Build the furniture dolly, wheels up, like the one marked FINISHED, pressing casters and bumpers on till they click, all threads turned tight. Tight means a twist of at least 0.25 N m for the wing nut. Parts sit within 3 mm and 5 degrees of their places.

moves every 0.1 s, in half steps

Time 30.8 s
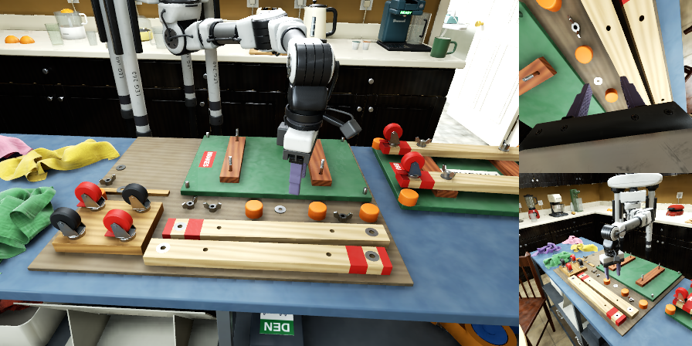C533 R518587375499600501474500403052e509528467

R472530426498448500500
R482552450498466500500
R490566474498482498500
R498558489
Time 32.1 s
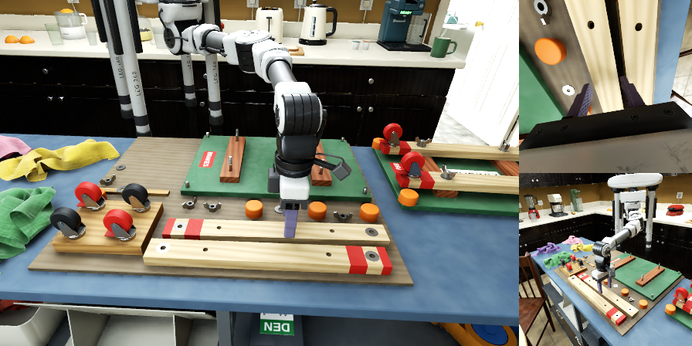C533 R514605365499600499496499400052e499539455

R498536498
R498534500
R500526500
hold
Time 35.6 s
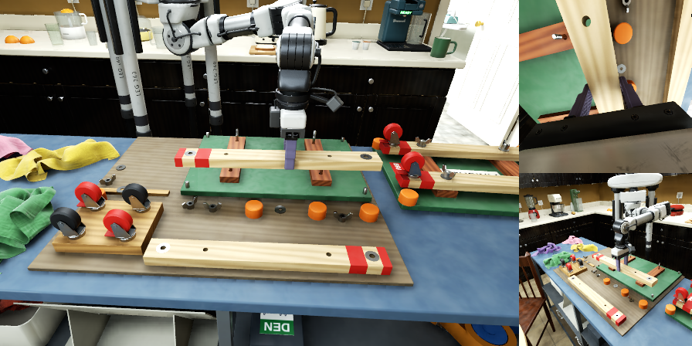C533 R517586398500600499496499400048e522522489

R504498608
R504498608
R504496608500502502500
R506496608
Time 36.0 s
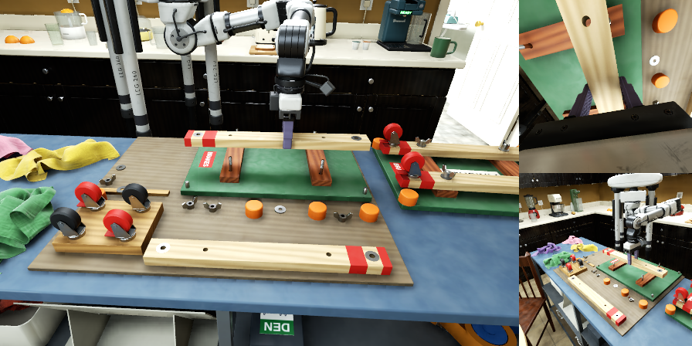C533 R518586424500600499495499400048e527519512

R506498608
R506496608502500502500
R505498606
R504510596
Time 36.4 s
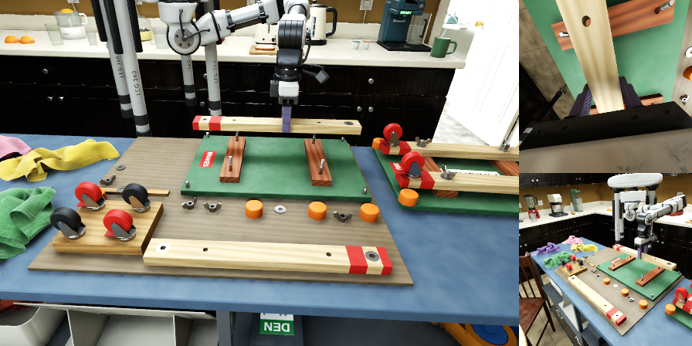C533 R519586446500600499495499400048e527517534

R505520582e489512581
R503526555e493518556
R503526531
R502516512
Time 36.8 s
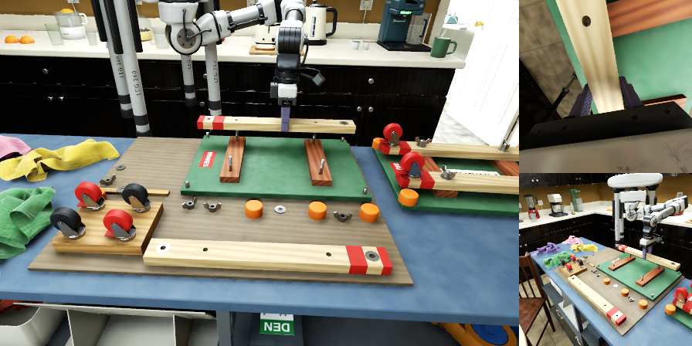C533 R520591457499600499495499400048e525520547

hold
hold
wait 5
R500500500498500500500
R500504500
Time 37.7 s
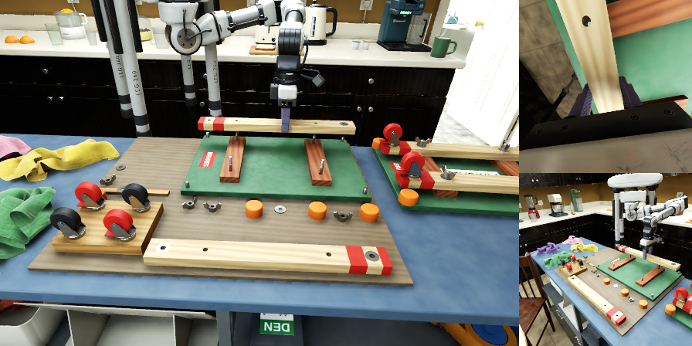C533 R520592457500600499495499400048e525520548

R500510500
R500516500
R498516500
R498510500
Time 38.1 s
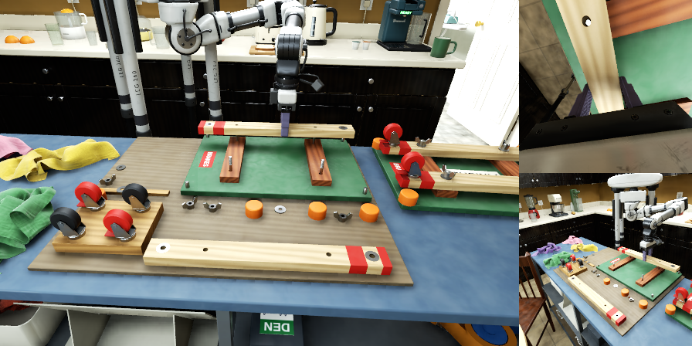C533 R520595457500600499495499400048e525522547

hold
hold
hold
R500512500
R500526500
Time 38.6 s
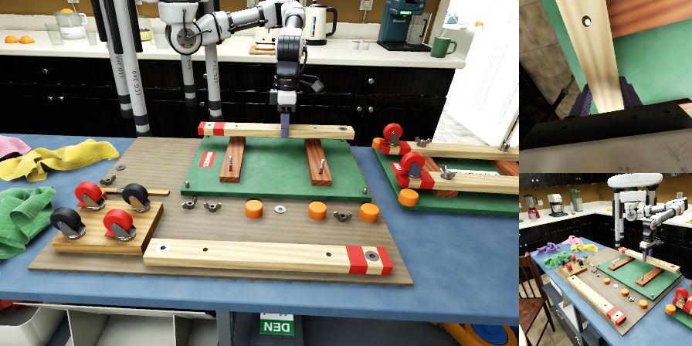C533 R520596457500600499495499400048e526523547

R500532500
R500528500
R500516500
hold
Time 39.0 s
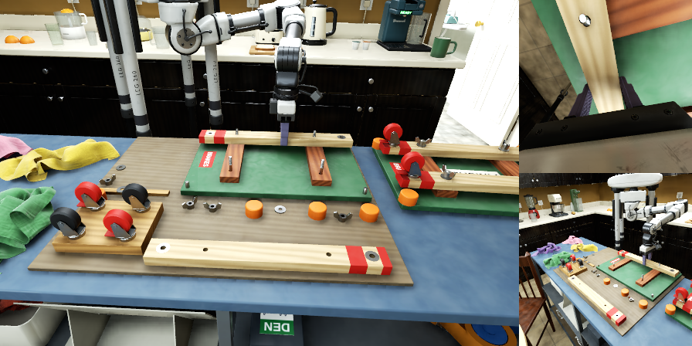C533 R520602457500600499495499400048e526525547

R500500500
hold
R500502500500500500516
hold
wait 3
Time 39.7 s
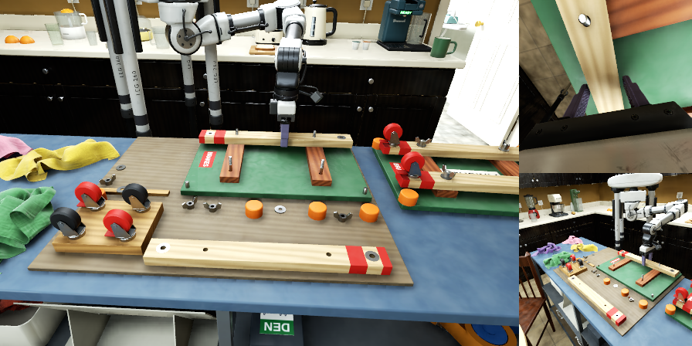C533 R520602457500600499495499400064e527525546

hold
hold
hold
R500484500
R500468500
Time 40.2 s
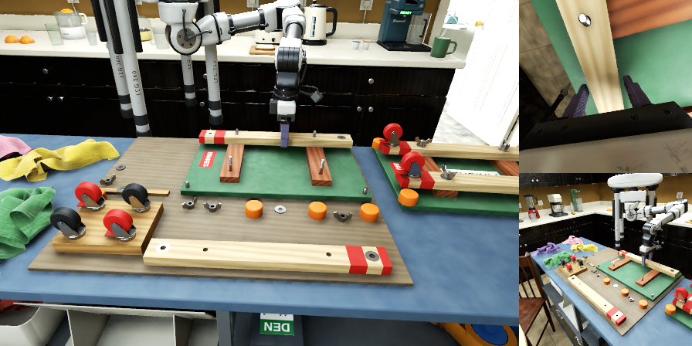C533 R520601457499600499495499400064e526525547

R500448498
R502440490500498500500
R506454466500492500500
R510478439500486500491
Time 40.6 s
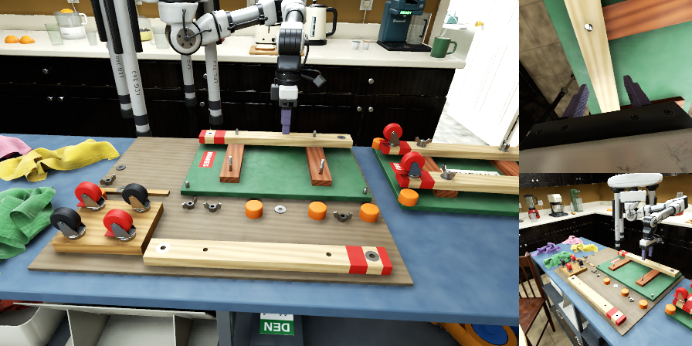C533 R520591454500600498497498400064e526520545

R516494413500478500500
R519502398502474500500
R520504390502472500500
R518506389500472500500
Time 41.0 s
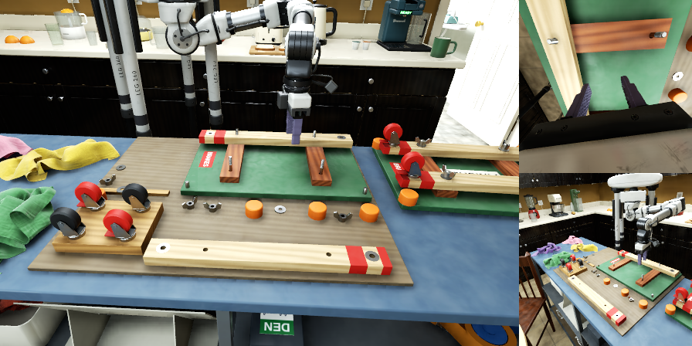C533 R524590433499600500515500401055e528520524

R521504388498470498500
R523504388498470498500
R521504388498470498500
R521506388498470500500
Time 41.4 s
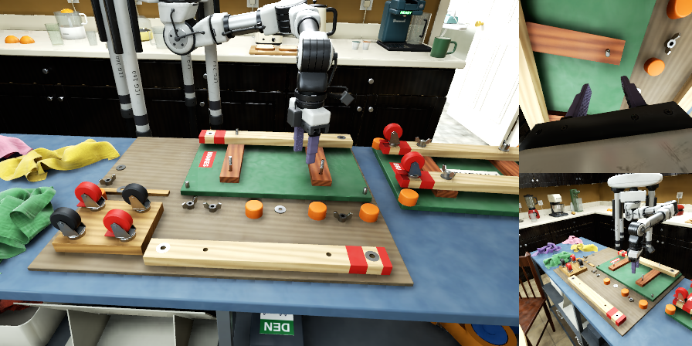C533 R528591410499600500536500407055e526523501

R520506390500472500500
R519510396500474500500
R514530413500478498500
R513548435500482498500
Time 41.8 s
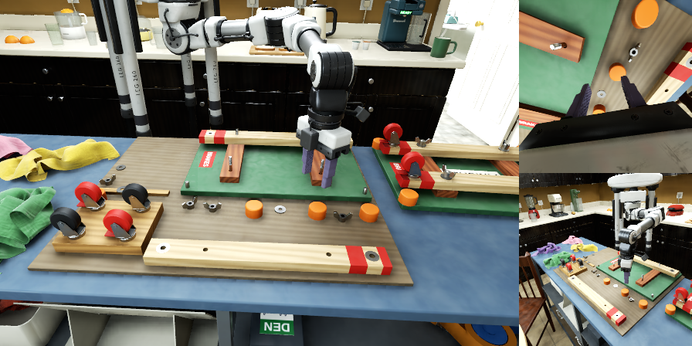C533 R532594388499600500553501415055e517529478

R510548463
R506538487
R502520498
hold
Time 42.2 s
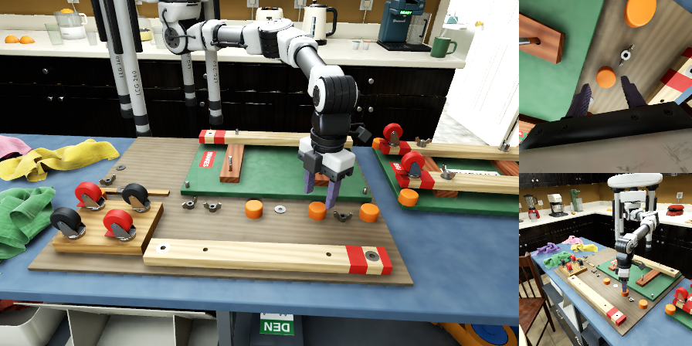C533 R533602384499600501556501417055e514534472

hold
hold
hold
R502508500498498500500
R502518498498498502500
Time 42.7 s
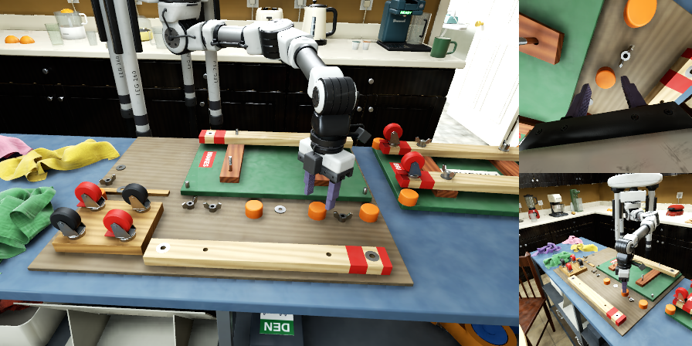C533 R533602383500600500557500418055e514534472

R502532500500498502500
R500538500
R500532500500500498500
R500520500
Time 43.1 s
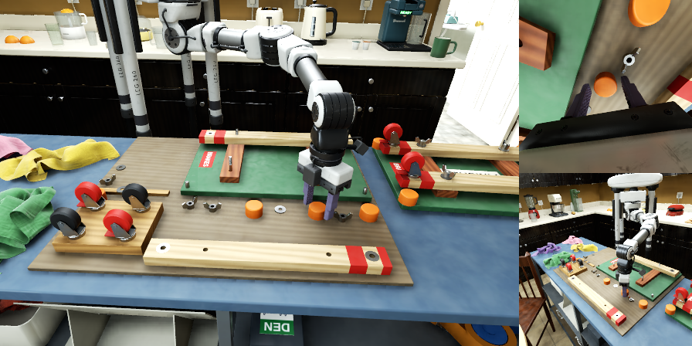C533 R533609383499600500557500418055e514538472

R500510500
hold
hold
R500498500500500500460
R500498500500500500460
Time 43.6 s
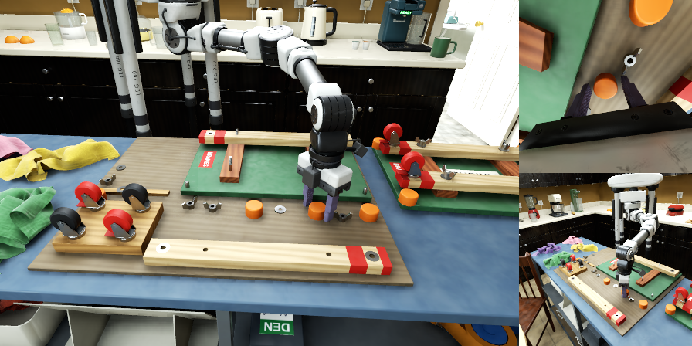C533 R533610383499600500557500418055e514538471

R500500500500500500460
hold
R500500500500500500460
R500500500500500500461
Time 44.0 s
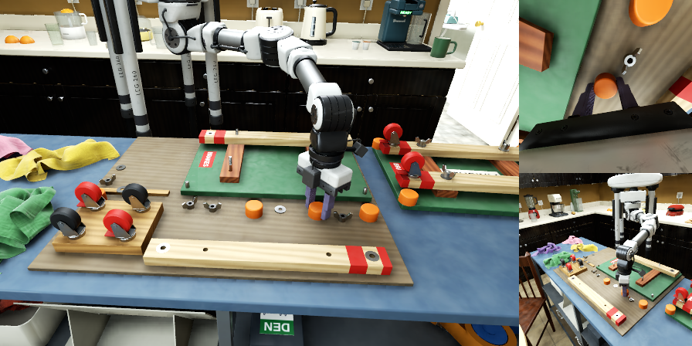C533 R533610383499600500557500418039e514538471

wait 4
R500486500
R500470500
R500442500
R502422502
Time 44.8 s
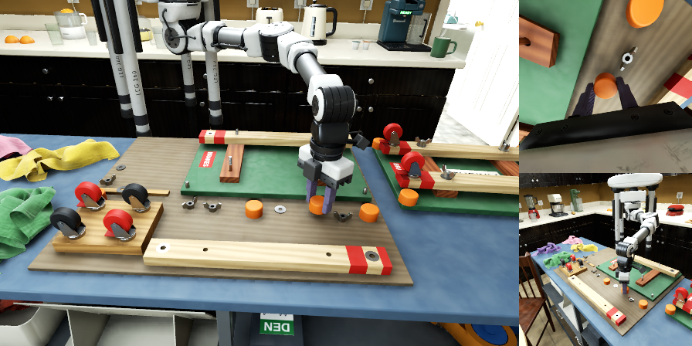C533 R533606383499600500557500418039e514535472

R505410509
R509416522502498500500
R518438548502494500500
R529464570500492500500
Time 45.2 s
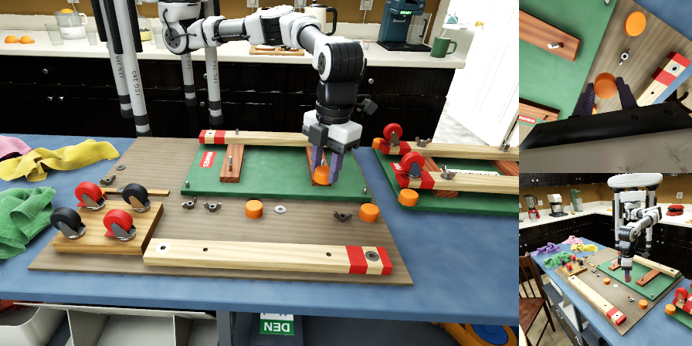C533 R535587388500600500559500419039e516526477

R536482587500492502500e544486588
R539492596500492502500
R541498598500492500500
R541498598502492500500
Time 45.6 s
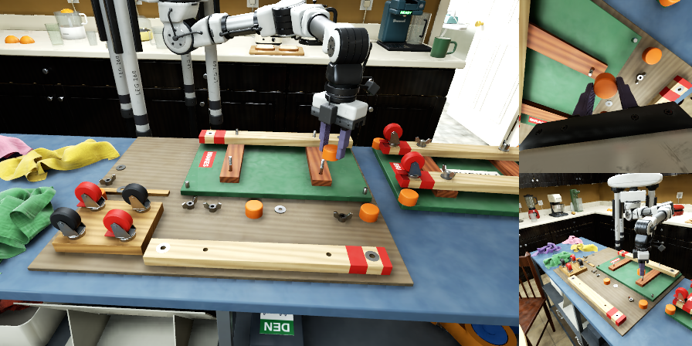C533 R542585405500600499563500422039e525522497

R541498598502492500500
R541498598500492502500
R541498598500490500500
R541498598500490500500
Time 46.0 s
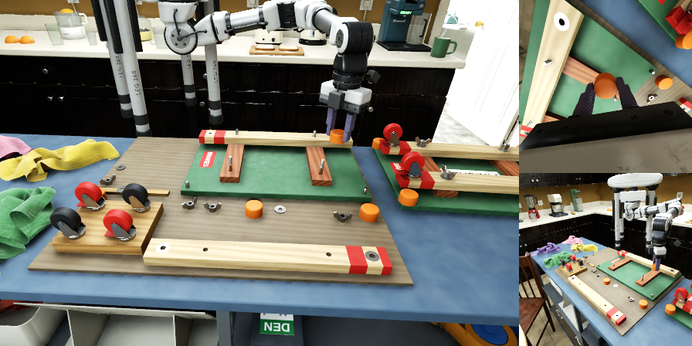C533 R551584426499600499567500426039e528520517

R541496598500490500500
R543496598500490500500
R541498598500492500500
R539498596500494500500
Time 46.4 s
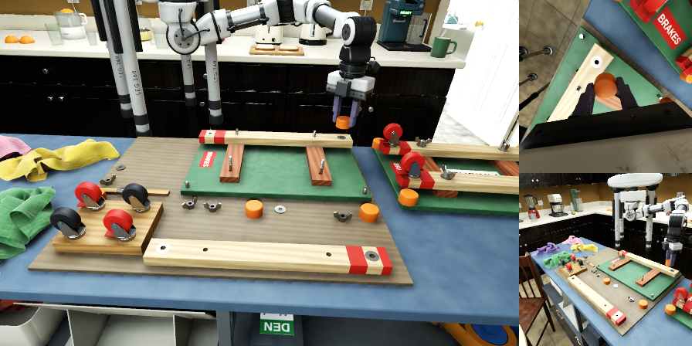C533 R561584450500600499573499432039e527518535

R536498589500492500500
R533502581502492500500
R523520557502494500500
R515540533
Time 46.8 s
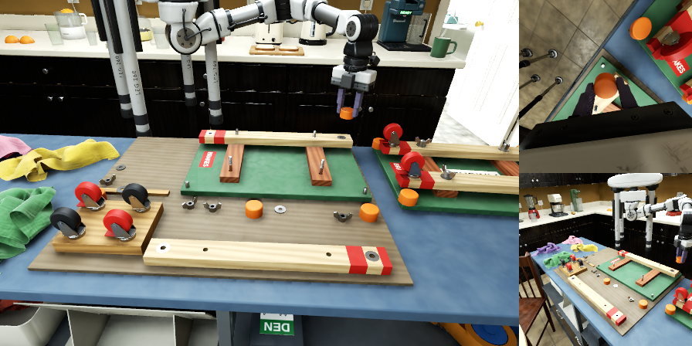C533 R567585466500600499576499436039e525519547

R506564513
R501578504
R500564500
R500540500
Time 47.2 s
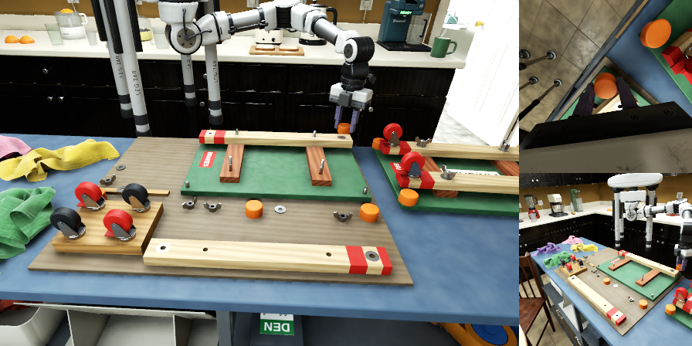C533 R568599468500600499577500436039e526525547

R500516500
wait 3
R500500500
hold
hold
R498500500
hold
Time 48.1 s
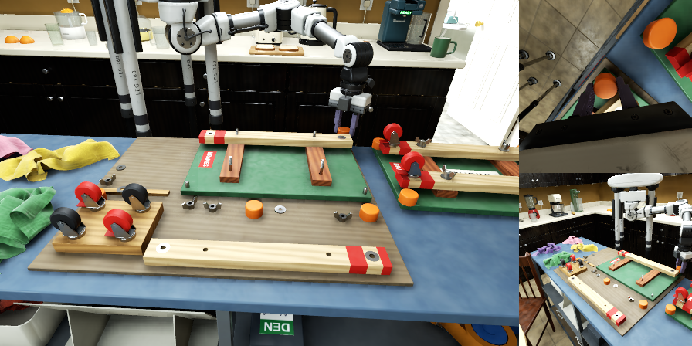C533 R568601468500600499577500436039e526526547

R498504500
R500508500
R500512500
R500512498
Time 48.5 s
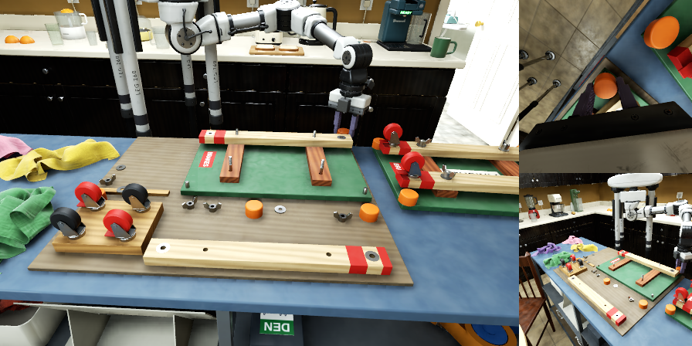C533 R568602468500600499577499436039e526527547

hold
R500502500
hold
hold
R500508500e502514500
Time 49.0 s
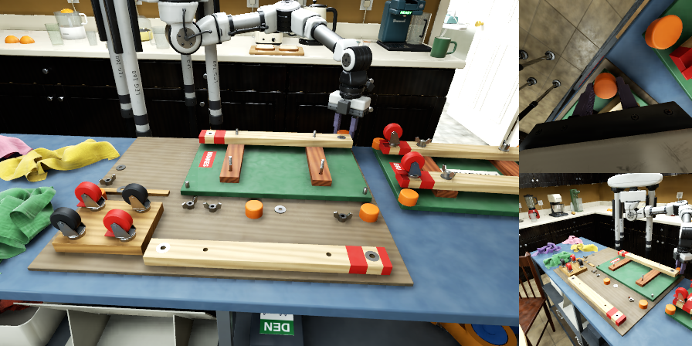C533 R568604468500600499577499436039e527527547

R500516500e502516500
R500522500
R500522500
R500528500
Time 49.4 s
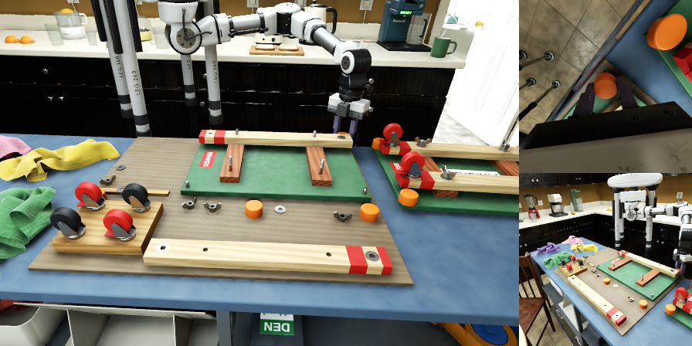C533 R568606468500600499577499436039e527530547

R500534500
R498534500
hold
hold
R498524500
